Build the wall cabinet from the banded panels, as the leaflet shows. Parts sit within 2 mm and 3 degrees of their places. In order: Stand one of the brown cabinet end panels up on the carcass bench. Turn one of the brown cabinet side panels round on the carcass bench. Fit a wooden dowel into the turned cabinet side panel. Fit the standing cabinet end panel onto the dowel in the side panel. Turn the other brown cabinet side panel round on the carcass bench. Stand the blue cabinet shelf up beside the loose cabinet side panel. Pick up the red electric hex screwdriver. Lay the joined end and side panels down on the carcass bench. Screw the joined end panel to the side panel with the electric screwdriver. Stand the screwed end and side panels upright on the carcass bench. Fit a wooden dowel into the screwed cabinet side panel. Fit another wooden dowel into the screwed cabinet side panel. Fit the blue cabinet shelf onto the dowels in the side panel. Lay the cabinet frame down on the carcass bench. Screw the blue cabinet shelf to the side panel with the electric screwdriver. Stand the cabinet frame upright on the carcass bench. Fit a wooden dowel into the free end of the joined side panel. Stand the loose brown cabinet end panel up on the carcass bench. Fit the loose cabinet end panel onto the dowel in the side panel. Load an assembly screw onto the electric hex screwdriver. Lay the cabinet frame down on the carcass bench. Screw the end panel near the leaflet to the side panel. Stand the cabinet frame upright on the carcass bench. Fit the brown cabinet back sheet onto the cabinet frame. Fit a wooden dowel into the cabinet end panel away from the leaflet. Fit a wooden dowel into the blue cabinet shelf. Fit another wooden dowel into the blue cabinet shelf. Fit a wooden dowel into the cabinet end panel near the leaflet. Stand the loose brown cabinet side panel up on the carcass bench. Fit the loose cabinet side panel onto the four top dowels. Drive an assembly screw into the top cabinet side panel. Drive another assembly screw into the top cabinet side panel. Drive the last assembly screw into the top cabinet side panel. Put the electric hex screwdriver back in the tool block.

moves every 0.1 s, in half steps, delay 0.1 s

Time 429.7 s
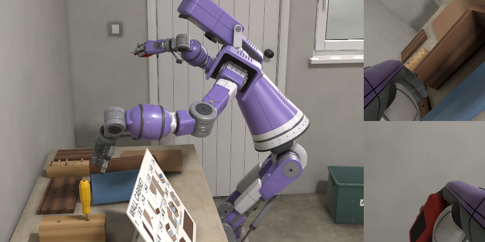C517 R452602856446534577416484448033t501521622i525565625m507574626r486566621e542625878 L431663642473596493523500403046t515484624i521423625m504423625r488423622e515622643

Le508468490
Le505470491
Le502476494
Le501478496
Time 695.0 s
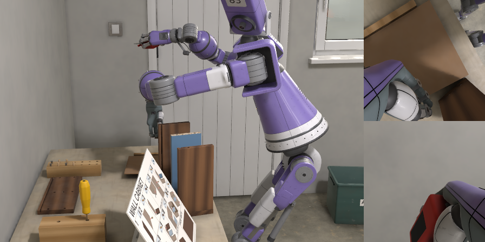C517 R460586824445534576417483447033t498522621i524565624m506574626r486567622e554611841 L477657712512545411507410456000t515455624i521445625m504448625r488449622e484604672

Li500503499e492434514
Le495432516
Le498432522
Le501436527
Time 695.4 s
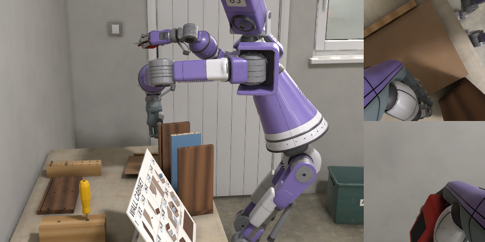C517 R460587824445534576417484447033t498522621i524565624m506574626r486567622e554611841 L477657712512544411506410456000t515455624i521445625m504448625r488449622e482589675

Le505434529
Le507446528
hold
hold
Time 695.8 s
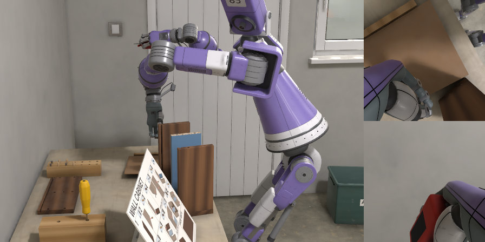C517 R460587824445534576417484447033t498522621i524565624m506574626r486567622e554612841 L477657712512544411507410456000t515455624i521446625m504448625r488449622e483576682

hold
L493498504507496505500
L485498506515490510500t501503500i500499500m500496500r499495500e498506467
L479496507520486516500t500515501i500489501m500487501r500490500e497504458
